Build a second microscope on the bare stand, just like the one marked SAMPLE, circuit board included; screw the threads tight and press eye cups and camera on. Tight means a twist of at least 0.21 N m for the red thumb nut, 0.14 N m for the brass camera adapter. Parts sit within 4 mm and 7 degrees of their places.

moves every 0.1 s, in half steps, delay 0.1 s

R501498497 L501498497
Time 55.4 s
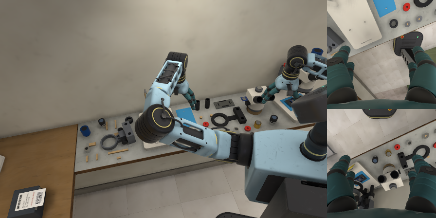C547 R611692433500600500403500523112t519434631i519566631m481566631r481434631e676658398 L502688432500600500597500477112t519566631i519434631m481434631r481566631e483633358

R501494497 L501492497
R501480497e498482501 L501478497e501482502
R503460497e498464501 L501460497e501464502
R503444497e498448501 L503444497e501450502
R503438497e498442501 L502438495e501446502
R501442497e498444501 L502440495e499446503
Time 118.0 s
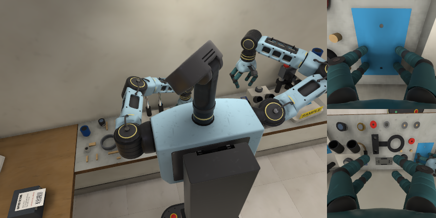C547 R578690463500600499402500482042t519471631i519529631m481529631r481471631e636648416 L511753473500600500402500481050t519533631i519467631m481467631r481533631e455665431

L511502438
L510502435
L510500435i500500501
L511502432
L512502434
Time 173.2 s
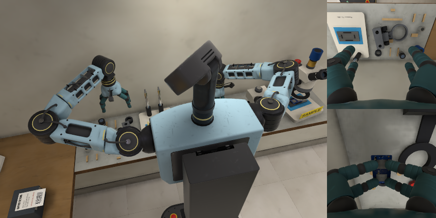C547 R552744483501600501521501402009t519487609i519513609m481513609r481487609e612663442 L431690436500600500402500482100t519558631i519442631m481442631r481558631e392646371

R376482441e422496537 Le501500502
R374486442e417498535
R376490441
R373490440
R375494440499502503500
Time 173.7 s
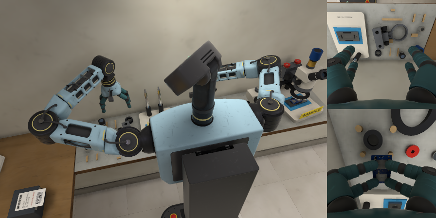C547 R529741473501600501521500402009t519487609i519513609m481513609r481487609e596662450 L431690436500600500402500482100t519558631i519442631m481442631r481558631e392646371

R375498440
R375500440e386510508
R376502441
R376506441
R379512443
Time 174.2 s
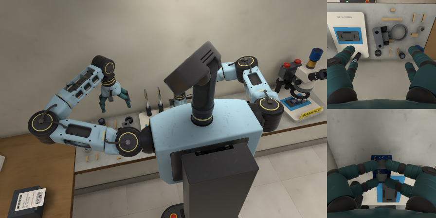C547 R501740460501600500520500402009t519487609i519513609m481513609r481487609e574664453 L430690436500600500402500482100t519558631i519442631m481442631r481558631e392646371

R383516443
R397522451
R417528460
R445528473
R468526484
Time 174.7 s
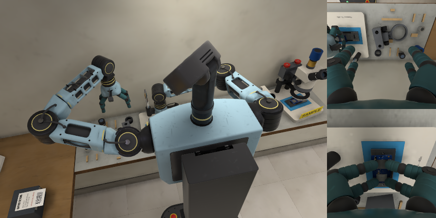C547 R478744449501600499520499402009t519487609i519513609m481513609r481487609e552670448 L430690436500600500402500482100t519558631i519442631m481442631r481558631e392646371

hold
R497508497
R502502499
hold
hold
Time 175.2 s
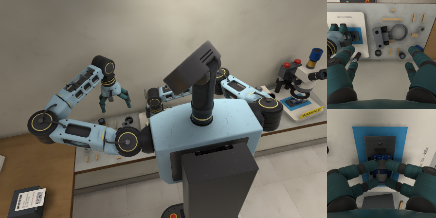C547 R473748448500600500520500402009t519487609i519513609m481513609r481487609e547672446 L430690436500600500402500482100t519558631i519442631m481442631r481558631e392646371

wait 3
R504498499
hold
hold
R504500499
hold
hold
R502500499502502499500
R502502499
R503506501
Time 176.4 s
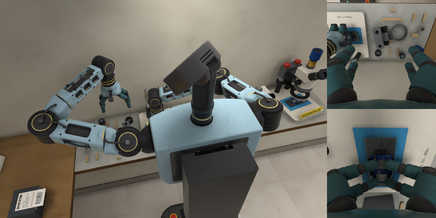C547 R474748448500600500519500402009t519487609i519513609m481513609r481487609e548672446 L430690436500600500402500482100t519558631i519442631m481442631r481558631e392646371

R503508501t500504498m500493495
R503510501
R502510499
R502508499
R502508499e495496498
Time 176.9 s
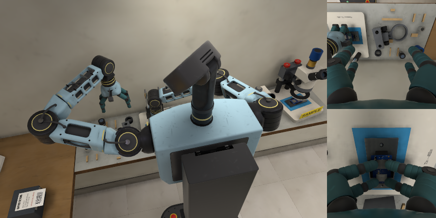C547 R474750448500600501519501402009t519487609i519513609m481513609r481487609e547673445 L430690436500600500402500482100t519558631i519442631m481442631r481558631e392646371

R502506499e499498498
R502506499501500502500e497498499
hold
hold
hold
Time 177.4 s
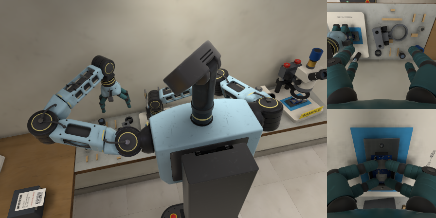C547 R474751448500600501519501402009t519487609i519513609m481513609r481487609e547673445 L430690436500600500402500482100t519558631i519442631m481442631r481558631e392646371

hold
R503500497t500502499i500496498m500496498r500504498
Rt500500499i500500501m500500501r500500499
Rt500498500i500502500m500502500r500498500
Rt500495500i500505500m500505500r500495500
hold
Ri500504500m500504500
R502500499t500498500i500503500m500503500
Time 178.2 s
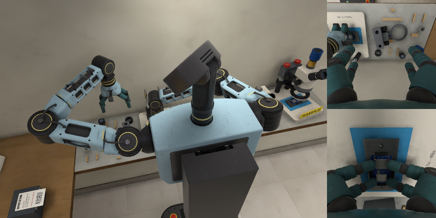C547 R474751448500600501519501402016t519484609i519516609m481516609r481484609e547673445 L430690436500600500402500482100t519558631i519442631m481442631r481558631e392646371

Ri500503500
Ri500502501
Ri500502501m500502501
Rt500499501
hold
Rm500501501
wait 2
R504492499i500501502
R504480499
R504462499500502500500m500500501
R506448500500506500500i500499500m500499500
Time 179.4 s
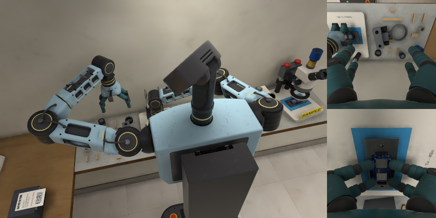C547 R474750448500600501519501402021t519482609i519519610m481519609r481483609e547672445 L430690436500600500402500482100t519558631i519442631m481442631r481558631e392646371

R520436501500520500500i500499499
R540434504500538500500t500501500
R571440508500564500500i500499499
R597450513500584500500t500495499i500505499m500506499r500494500e592466530
R610462515500600500500t500484507i500516508m500517508r500483508e603474526
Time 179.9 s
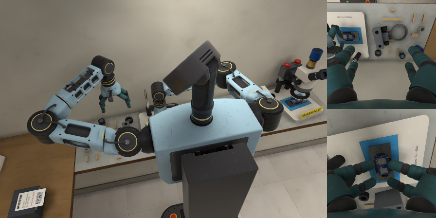C547 R480738449500600502496502400020t519482610i519519609m481518609r481482609e554667449 L430690436500600500402500482100t519558631i519442631m481442631r481558631e392646371

R612474514497608499500t500477518i500528522m500528522r500471522e601478518
R607484512497612499500t500466520i500536520m500536520r500464520e598484511
R600490512497614499500t500467513i500530513m500529513r500470513
R597494513497614499500t500478504i500519504m500519504r500481504
R594496512497614499500i500511500m500511500r500489500
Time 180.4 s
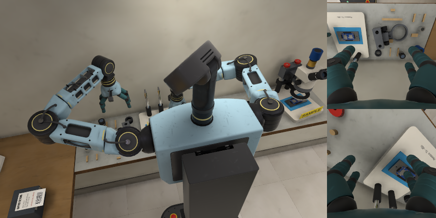C547 R501733453500600502428501430103t519439631i519558632m481558631r481442631e575662453 L430690436500600500402500482100t519558631i519442631m481442631r481558631e392646370

R594498512497614499500
R591500511499614498500
R591502511500612500500e580498481
R590504512500612500500i500501500r500499500e581500476
R591504511500612500500e583498471
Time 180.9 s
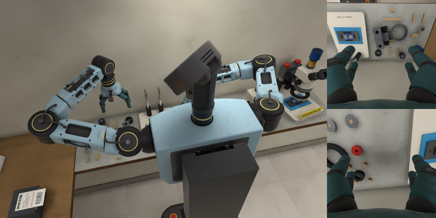C547 R520733455500600501400500502112t519434631i519565631m481566631r481435631e593662451 L430690436500600500402500482100t519558631i519442631m481442631r481558631e392646370

R594506512498612501500e581504466
R598508513500612500500e585500460
R603512513500610500500
R607518514500610500500
R610524515500604500500
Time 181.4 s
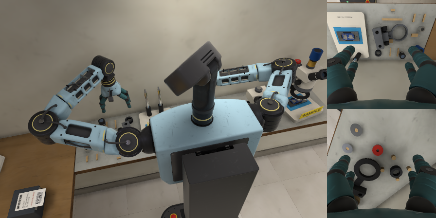C547 R537734458500600501426500567112t519434631i519566631m481566631r481434631e610662443 L430690436500600500402500482100t519558631i519442631m481442631r481558631e392647370

R601530514500588500500
R585534511499568498500
R560534506499546498500
R536530504499528498500
hold
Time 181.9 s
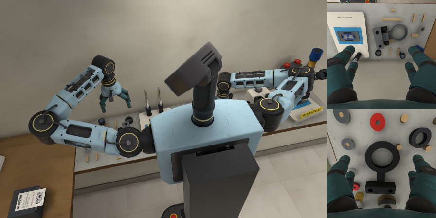C547 R557741461500600500478500598112t519434631i519566631m481566631r481434631e624665433 L431690436500600500402500482100t519558631i519442631m481442631r481558631e392647371

R506510500
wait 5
R499498498
hold
hold
R499500498
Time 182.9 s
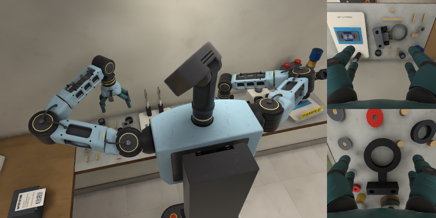C547 R558743461501600500482500598112t519434631i519566631m481566631r481434631e625665432 L431690436500600500402500482100t519558631i519442631m481442631r481558631e392647371

R499500498
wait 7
R502504499t500504501i500494502m500494502r500506502
R502512499t500517504i500475505m500475505r500525505
R501526502501500502500t500506502i500492503m500491503r500509503
R501538502t500518503i500472503m500472503r500528503e490504508
R500546500t500500499i500499499m500499499r500501499e488510509
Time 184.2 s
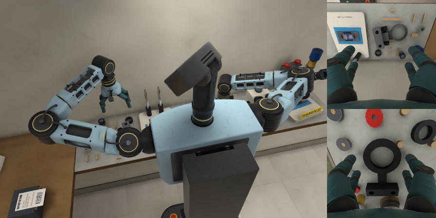C547 R558745461501600500482500598091t519445634i519552635m481551635r481448635e624666432 L431690436500600500402500482100t519558631i519442631m481442631r481558631e392647371

R502548499t500511501i500483500m500483500r500517500
R501540497t500487496i500519495m500520495r500481495
R501528497
R501524497t500495497i500512496m500513496r500489496
Rt500502499i500508498m500508498r500493498
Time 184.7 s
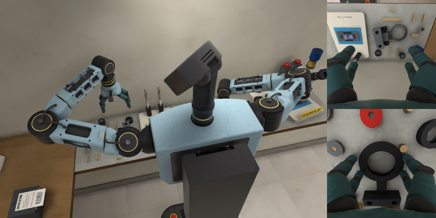C547 R558751462500600500482500598086t519446633i519548635m481547635r481453634e622668433 L431690436500600500402500482100t519558631i519442631m481442631r481558631e392646370

Rt500504500i500504499m500504499
Rt500504499
Rt500504500
Rt500505500
Rt500506501
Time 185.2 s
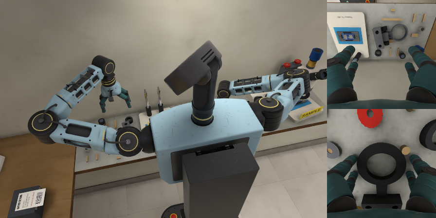C547 R558754462500600500482500598097t519447631i519561632m481561631r481441631e622669434 L431690436500600500402500482100t519558631i519442631m481442631r481558631e392646370

Rt500505500r500499500
Rt500504500
Rt500506500i500490502m500489502r500511502
Rt500520499i500465503m500465503r500535502
Rt500533495i500444495m500444495r500556494
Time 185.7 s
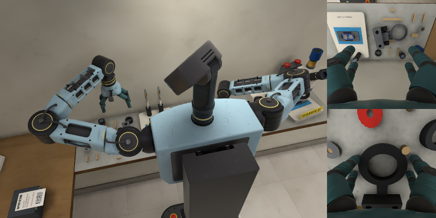C547 R558754462500600500482500598089t519454631i519559632m481559632r481442632e622669434 L431690436500600500402500482100t519558631i519442631m481442631r481558631e392646371

Rt500536492i500445490m500444490r500553489
Ri500447490r500549490
Rr500548490
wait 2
R502494499
R502484499
R501468497
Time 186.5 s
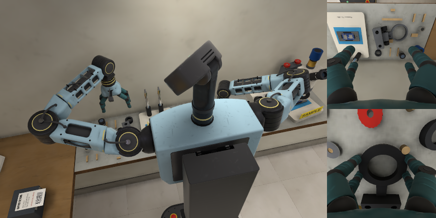C547 R558754462500600500482500598077t519456631i519550634m481551634r481454634e622669434 L431690436500600500402500482100t519558631i519442631m481442631r481558631e392646371

R497454497500498500500
R487438494500492500500
R475424495502484499500
R452410490500474500500
R432402489502466499500e463464537
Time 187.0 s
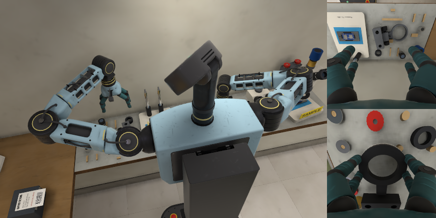C547 R555743461499600501477499597077t519456631i519550634m481551634r481454634e623666433 L431690436500600500402500482100t519558631i519442631m481442631r481558631e392646370

R417400484499456498500e447464547
R408402483499448498500e437462553
R403404480499442498500
R399408482500438500500
R399410480502436499500
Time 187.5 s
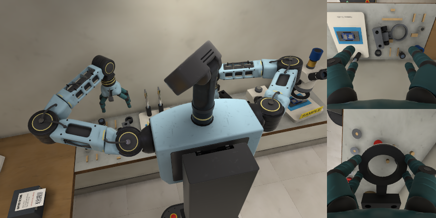C547 R540725459500600500450500587077t519457631i519550634m481551634r481454634e614659441 L431690436500600500402500482100t519558631i519442631m481442631r481558631e392646371

R397412481500434500500
R394414479500432500500
R392418480500430500500
R390422479502430499500e389460524
R390424479502432499500
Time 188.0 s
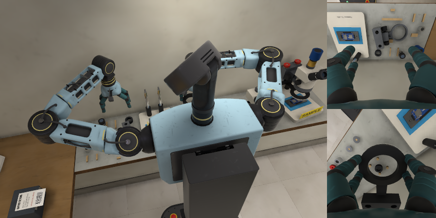C547 R516706455500600500414500550077t520457631i519550634m481551634r481454634e595652450 L430690436500600500402500482100t519558631i519442631m481442631r481558631e392646371

R387426478502434499500
R385430478501436502500
R381438478501440502500
R381448478501446502500
R388468480503456501500
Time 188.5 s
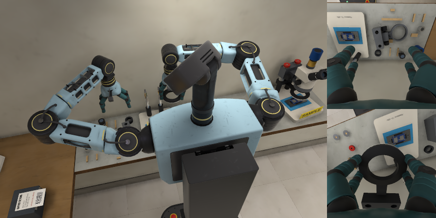C547 R492692451501600500400501507077t520457631i519550634m481551634r481454634e571645452 L430690436500600500402500482100t519558631i519442631m481442631r481558631e392646370

R399490482503464501500i501448490m501445490r501548490e399492474
R424516485503474503500i501448490m501445490r501548490
R447536490503480503500i501448490m501445490r501547490
R473542495503486503500i501448490m501445490r501547490
R489538498i501448490m501446490r501547490
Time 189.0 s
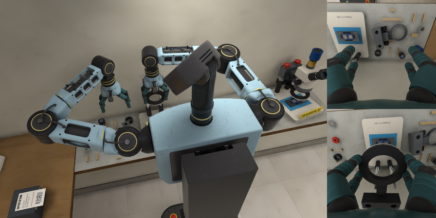C547 R474693448501600500401501483077t520457631i519550634m481551634r481454634e552645447 L430690436500600500402500482100t519558631i519442631m481442631r481558631e392646371

Rt499535493i501448490m501446490r501547490
Ri502448490m502446490r502547490
R503502497i502448490m502446490r502547490
Ri502448490m502446490r502547490
R504500499i502448490m502446490r502547490
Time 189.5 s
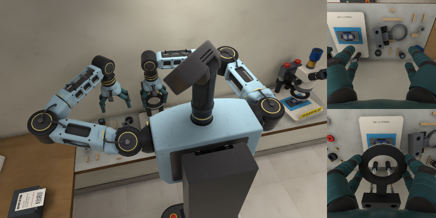C547 R473697448500600501402500481077t520457631i519550634m481551634r481454634e550647447 L430690436500600500402500482100t519558631i519442631m481442631r481558631e392646371

Ri502448490m502446490r502547490
Ri502448490m502446490r502547490
Ri502448490m502446490r502547490
R506498498i502448490m502446490r502547490
Ri502448490m502446490r502547490
Ri502448490m502446490r502547490
Rt498535493i502448490m502446490r502547490
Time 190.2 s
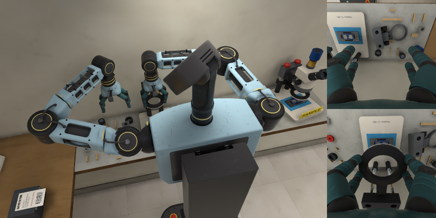C547 R474697448500600501402500481077t520457631i519550634m481551634r481454634e551647447 L430690436500600500402500482100t519558631i519442631m481442631r481558631e392646371

Ri502448490m502446490r502547490
Ri502448490m502446490r502547490
Ri502448490m502446490r502547490
R503498497502498499500i502448490m502446490r502547490
R503500497i502448490m502446490r502547490
R505502496504494500500i502448491m502446490r502547490
R504506494505492502500i502448491m502446490r502547490
R504510494505492502500i502448491m502446490r502547490
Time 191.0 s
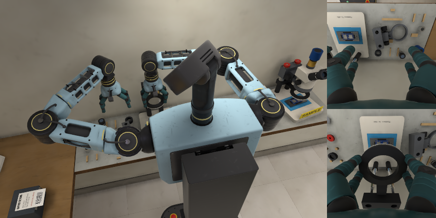C547 R474697448500600501402500480077t519457631i519550634m481551633r481454634e551647447 L430690436500600500402500482100t519558631i519442631m481442631r481558631e392646371

R505512496i502448491m502446490r502547490
R503512497i502448491m502446490r502547490
R504512499i502448491m502446490r502547490
R504512499i502448491m502446490r502547490
R504514499i502449491m502446490r502547490
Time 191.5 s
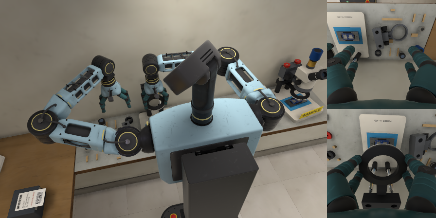C547 R474699448499600503403500477077t519457631i519550634m481551633r481454634e551648448 L430690436500600500402500482100t519558631i519442631m481442631r481558631e392646371

R503514497i503449491m502446490r502547490
R503514497i503449491m502446490r503547490
R503512497i503449491m503446490r503547490
R503512497i503449491m503446490r503547490
R501512497i503449491m503446490r503547490
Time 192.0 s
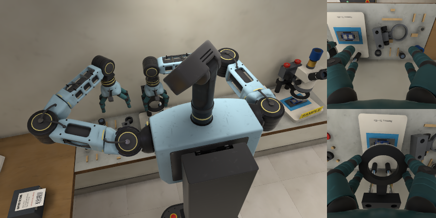C547 R474703448499600503403500477077t519457631i519550634m481551633r481454634e551650448 L430690436500600500402500482100t519558631i519442631m481442631r481558631e392646371

R502512499t499535494i503449491m503446490r503547490
R502508499i503449491m503446490r503547490
Ri503449491m503446490r503547490
Rt499535493i503449490m503446490r503547490
Ri503449490m503446490r503547490
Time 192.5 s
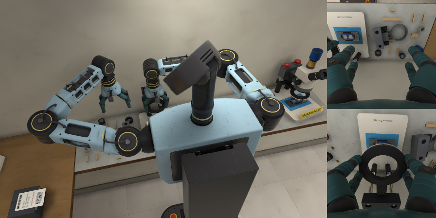C547 R474705448499600503403500477077t519457631i519550634m481551634r481454634e551651448 L430690436500600500402500482100t519558631i519442631m481442631r481558631e392646371

Ri503449490m503446490r503547490
Ri503449491m503446490r503547490
R504500499i503449491m503446490r503547490
R504504499i503449491m503446490r503547490
R504508499i503449490m503446490r503547490
R504518499i503449491m503446490r503547490
R502530499i503449491m503446490r503547490e496510500
R501546497i503449491m503446490r503547490e496514500
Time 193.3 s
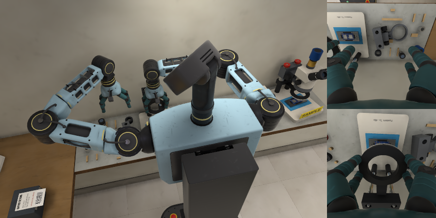C547 R474707448499600503403500477077t519457631i519550634m481551634r481454634e552652448 L430690436500600500402500482100t519558631i519442631m481442631r481558631e392646371

R501558497i503449490m503446490r503547490
R504570499i503449491m503446490r503547490
R504578499i503449491m503446490r503547490
R504580499i503449491m503446490r503547490
R502574499i503449490m503446490r503547490
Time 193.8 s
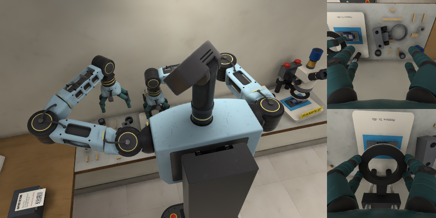C547 R474719448499600503403500477077t519457631i519550634m481551634r481454634e551657448 L430690436500600500402500482100t519558631i519442631m481442631r481558631e392646371

R502560499i503449491m503446490r503547490
R504548499i503449491m503446490r503547490
R502534499i503449491m503446490r503547490
R502522499i503449491m503446490r503547490
R502510499i503449491m503446490r503547490
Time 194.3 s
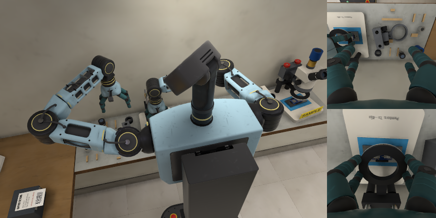C547 R474732448499600503403500477077t519457631i519550634m481551634r481454634e550663448 L430690436500600500402500482100t519558631i519442631m481442631r481558631e392646371

Ri503449491m503446490r503547490
Ri503449491m503446490r503547490
R502500499i503449491m503446490r503547490
Ri503449491m503446490r503547490
Rt499535494i503449491m503446490r503547490
Rt499518499i502473500m502472500r502525499
Rt500500499i500501500m500501500r500501500
Rt500498500i500502500m500502500r500498500
Rt500496500i500504501m500504501r500496501
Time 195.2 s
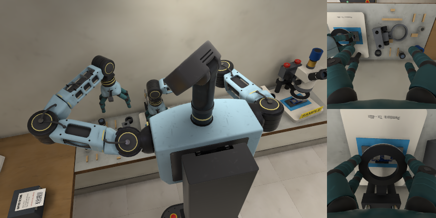C547 R474733448499600504403500477079t519455631i519551634m481552633r481453634e550664448 L430690436500600500402500482100t519558631i519442631m481442631r481558631e392646371

Rt500487500i500508500m500507500r500490500
Rt499484500i500511499m500509499r500488499
Rt499490500i500508498m500506498r500493498
Rt499498500i500501498m500501498r500498498
Ri500496498m500497498r500500498
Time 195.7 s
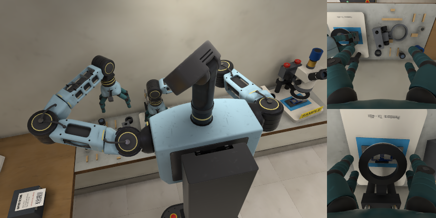C547 R474733448499600503403500477105t519440631i519561633m481561633r481442634e550664448 L430690436500600500402500482100t519558631i519442631m481442631r481558631e392646371

Rm500497499
Ri500498499
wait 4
R503490497
R504478499
R508458499
